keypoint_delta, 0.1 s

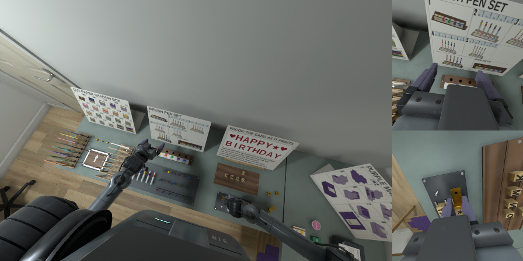R 203 949 -163, 1 100 0, 27 0 96, 23. L -250 776 173, 18 74 65, 96 0 -26, 94. Base. Camera 1005, 0 95 31, 100 0 0

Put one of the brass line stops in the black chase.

R501502500502501510497501490 L500500500
